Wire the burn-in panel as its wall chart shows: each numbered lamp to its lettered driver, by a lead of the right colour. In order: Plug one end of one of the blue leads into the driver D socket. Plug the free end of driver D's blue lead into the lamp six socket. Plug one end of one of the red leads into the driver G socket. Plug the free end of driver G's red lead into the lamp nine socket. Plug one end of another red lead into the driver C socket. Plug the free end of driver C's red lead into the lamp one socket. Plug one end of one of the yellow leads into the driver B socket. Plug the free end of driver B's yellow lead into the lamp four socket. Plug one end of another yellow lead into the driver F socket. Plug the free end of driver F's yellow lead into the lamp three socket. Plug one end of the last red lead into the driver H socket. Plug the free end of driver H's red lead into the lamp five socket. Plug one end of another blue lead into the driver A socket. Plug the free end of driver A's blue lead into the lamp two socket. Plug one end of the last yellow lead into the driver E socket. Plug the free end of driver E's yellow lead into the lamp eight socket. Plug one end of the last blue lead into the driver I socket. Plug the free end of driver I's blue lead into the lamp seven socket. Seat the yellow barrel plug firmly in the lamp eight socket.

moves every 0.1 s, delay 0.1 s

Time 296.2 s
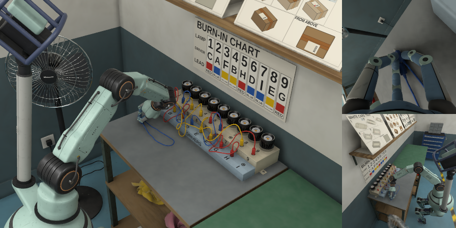C535 R464790651450574544555567450007t500491647i513506646m490496643e450696567

Ri478488485
Ri479489486m523497487
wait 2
Rt500509495i489494494m511498494
Rt500501500i499500500m501500500
Rt500498500i502501500m498501500
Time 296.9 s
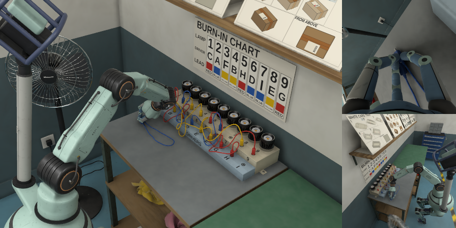C535 R464791651450574545555567450005t500493646i511505645m489495643e450696567

Rt500497500i504502500m496503501
Rt500493499i505504500m494507502
Rt500492500i507506501m493511504
Rt500493500i507507502m492514505
Rt500497501i508507503m490516507
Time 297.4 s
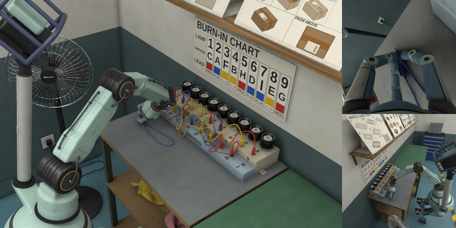C535 R464791651450574545555567450015t500484646i514507644m488495641e450696567

R501501498i508507503m488518507
R505495495i508508504m487520508
R509489491m487521508
R512483489i499501501m490519506
R512482489i494495499m496518503
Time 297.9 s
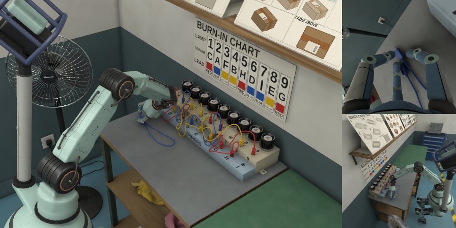C535 R466787649450574544555567450031t500482647i523515648m477510648e450694564

R510483491i493494499m503506500
R506489494i495496499m508493498
Rm508488497
Rm506490498
hold
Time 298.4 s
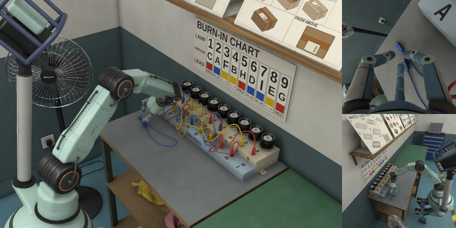C535 R470781645450575545555567450024t500482647i516509647m482513648e450692562

hold
R493500508498502498500t500499500i501500500m500500499
R485501517496504497500
R478503524495506495500
R477505526494508494500m499500500
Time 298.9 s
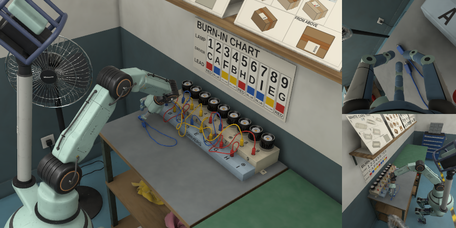C535 R466782650454578543555563445022t500481647i517509647m484510646e446690564

R477507525493508493500
R479510523494508493500
R483513518496506495500
R489514513497503497500
R495513507
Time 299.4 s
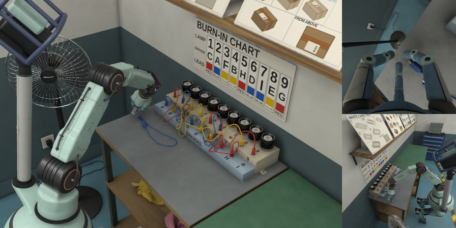C535 R455787662468586540553551432023t500481647i517509647m483510646e439692571

R498510502
R503506495502501501500
R507502490503500502500i500501500
R509502488503500503500
R510501487504500503500i501504500
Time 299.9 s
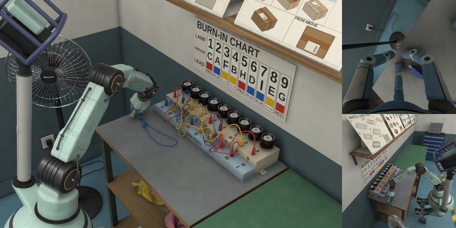C535 R456790661468585542552553433021t500481647i516507646m483508646e441692570

R511501486504500503500i501504501m500503502
R511501486504500504500i501504501
R510501486504500504500i501504501m499504501
R510502487504500503500
R509502488504500503500i502504502
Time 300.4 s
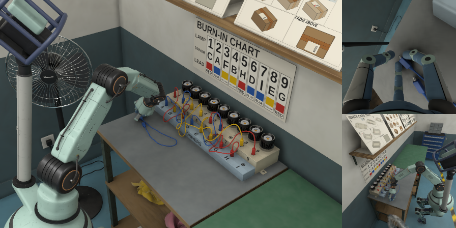C535 R461790654463579548548561437021t500481647i516509646m484508646e444690565

R508502489503500502500t500502499i501502501m500502500
R505504494t500501500i500502502m500502501
R500505499
R499505501
R499504502500499501500t500506500i496500501m504501501
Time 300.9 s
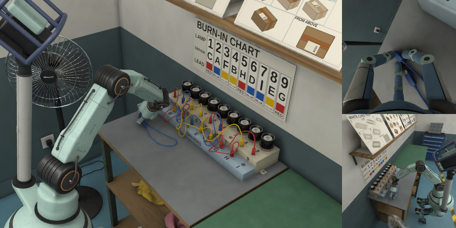C535 R464791651461577551547564439019t500482647i515506646m484507646e446690564

Ri496500501m504500501
R499504501t500506500i495500501m504500501
Rt500506499i500503500m499503500
Rt500506499m499504500
Rt500504498i492499497m507499498
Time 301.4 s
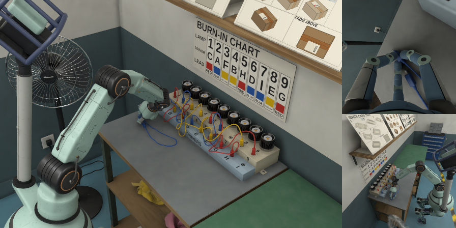C535 R464791651460576551547565440010t500489647i513504646m486505646e446691564

Rt500509495i484494493m515494494
Rt500506496i488495495m512496495
Rt500507496i488496494m512496495
Rt500508496i487496494m513496494
Rt500508496i485495493m514496493
Rt500509495i484495492m515495492
Rt500510495i483494491m516495492
R499499498i482494490m517494491
R500492494t500511494i481493489m518493490
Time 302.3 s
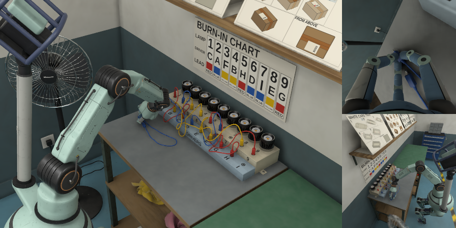C535 R464791651460576551547565440007t500492645i512504646m487504646e446691564

R503484487499497497500i480492488m520493489
R506477479499493492500i478492487m521492488
R511475471499490489500i477491486m522492487
R516475463499489487500t500508496i476491485m523492486
R520475458499487486500t500509495i475491483m524491484
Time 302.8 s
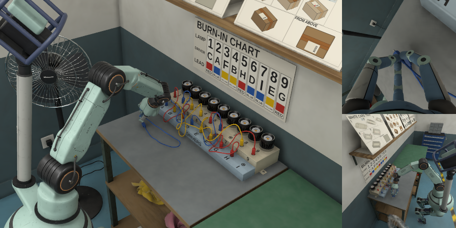C535 R469779638466582546563556446004t500495644i512503646m488504646e441681554

R522477457498487486500i474491483m526491484
R524480456498487486500t500510494i473490481m527491482
R526482456498487486500
R528483456498487486500
R529485456498487486500t500509495i472491481
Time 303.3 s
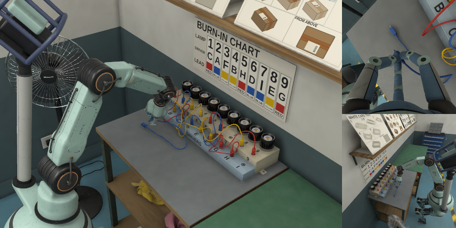C535 R483769614480590538586535463004t500495644i512503646m488504646e435672541

R530487457498487486500
R531487458498487486500i472491482m527492482
R533488458499487486500
R534490458499487486500t500508495i472492482
R535490460498488486500m527492482
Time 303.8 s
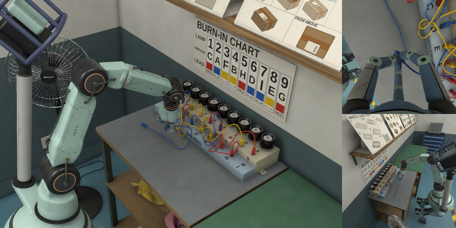C535 R500762591495594533598510486004t500495644i511504646m488504646e432669534

R537491460498488485500t500508496
R538493462498487485500i472492482m527493483
R539494464498487486500t500507496
R542495465499488486500m528493482
R543497467499488486500
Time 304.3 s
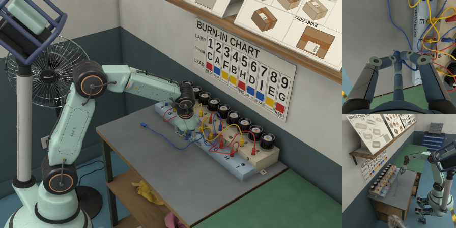C535 R522758570513594532598484509004t500496644i511504646m488505646e435669530

R545499468498488485500i472493481
R546501472498488485500t500506497
R548503476499487485500i471493481
R550507480499488485500t500505497
R550512486499488485500
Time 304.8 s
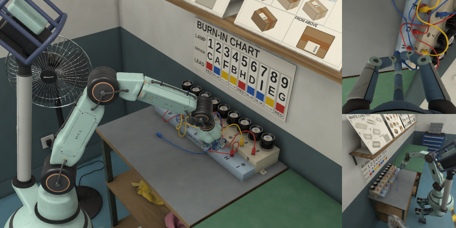C535 R548759556529589535585459532004t500495644i511504646m488505646e447675527

R549517492499488485500
R545521497499488485500t500505498
R536523503500488485500t500504498m529493481
R526523507500489486500i471493480
R516520507499491489500
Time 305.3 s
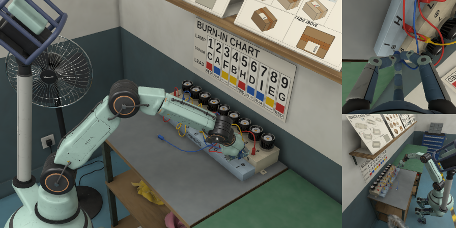C535 R570770555542580542563441550004t500495644i511504646m488505646e463686526

R509513506500494492500i470493480
R504506503
R500501501500500499500t500503499
Rm529494481
hold
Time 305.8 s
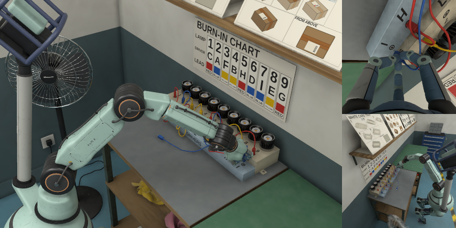C535 R572773556546577544556437554004t500495644i511504646m488505646e464688526

hold
R501503499503500502500
R501505499506500503500t500502499i470494480
R501506499m530494480
R500505499
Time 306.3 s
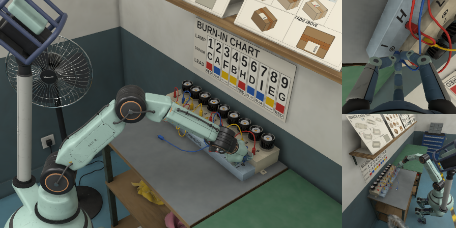C535 R572775556543576548558435550004t500495644i511504646m488505646e466689525

R500505500i469494479
R500504500
R500504500
R500503500
hold
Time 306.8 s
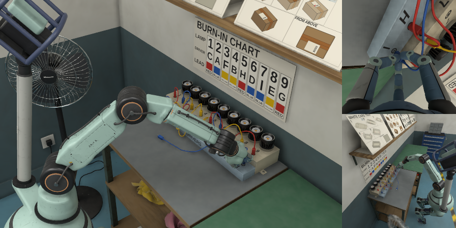C535 R572776556544576548557435550004t500495644i511504646m488505646e467690525

hold
R500505501
R501508501500498500500
R501510500500493501500
R502511499500487501500
R503512499500484501500
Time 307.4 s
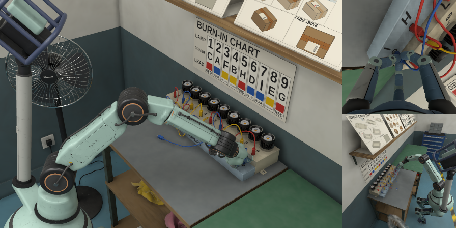C535 R572778556540576551554435554004t500496644i511505646m488507646e470693524

R503513500500485501500
R502510500500491501500
R502508501500496501500t500511492i475486483m523487485
R501504502
R501500502t500510493i475487483
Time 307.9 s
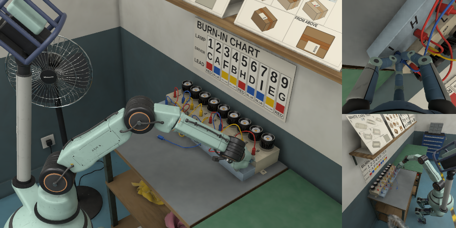C535 R572779556531576558544435562003t500497643i512505646m489506645e474697522

R501500502t500509494i474488483
Ri474489483m523489485
R501501501i474490483m523490485
hold
Rt500508495i480492488m518492489
Rt500503499i493497497m506497497
Rt500499500i501500500m499500500
Rt500497500i502502500m497502500
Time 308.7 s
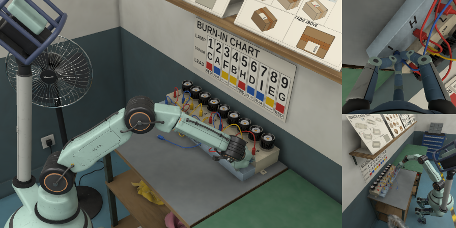C535 R573778556530576558544435562005t500496643i513504647m488505645e474697522

Rt500495500i503502500m497502500
Rt500496500
Ri502501500
Rt500497501i500501500m501500500
R500499500t500494502i499502500m501501500
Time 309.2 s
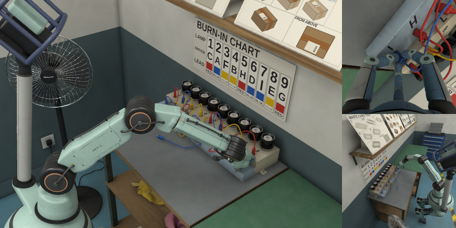C535 R573779556530576558544435562013t500491643i517506647m485507646e474698522

R499495499t500493503i499502500m500501501
R497490498t500494502m499502501
R493486499499503503500i500501500
R490484502498507508500t500498501i500501500
R486484506497509512500
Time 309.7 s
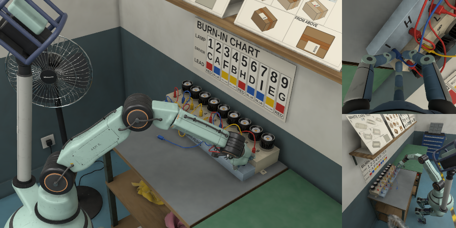C535 R570773556529578555550439561019t500483646i516508647m485509646e471694523

R482485509497511513500
R478487512497512514500
R474488516497512515500
R472490518497512515500
R473493519497512514500
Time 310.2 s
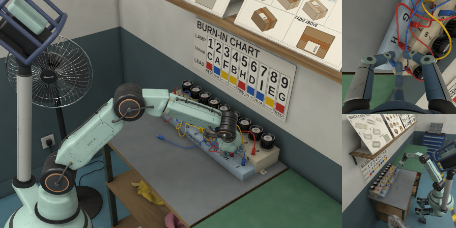C535 R557766563518587545576458549020t500482647i516509647m484509647e463687528

R472496520497512515500
R473497520497512515500
R473498521497512515500
R473499520497512515500
R473501520497512515500
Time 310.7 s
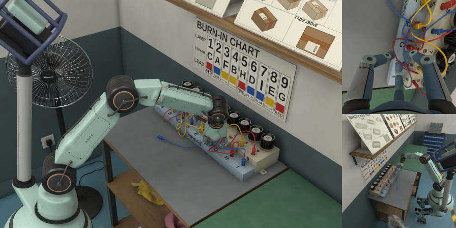C535 R542765573503593538594484531020t500482647i516509647m484509647e458683533

R473501521497512515500
R474502521497512514500
R474503521497512515500
R474504521498512515500
R474505521498512514500
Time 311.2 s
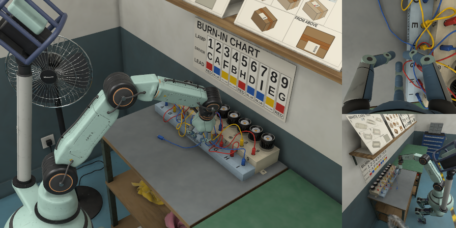C535 R527767585486593534599512508020t500482647i516509647m484509647e456684538

R474506520497511514500
R474506520497511515500
R475507521497512515500
R475509520497512515500
R475510519498512514500
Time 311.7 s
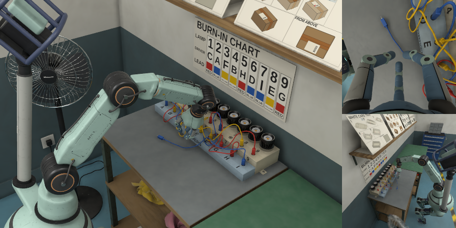C535 R512770596468589533591538485020t500482647i516509647m484509647e456686542

R475511519498512514500
R478512518497512514500
R480513516497512515500
R484513512498512515500
R487512510498512514500
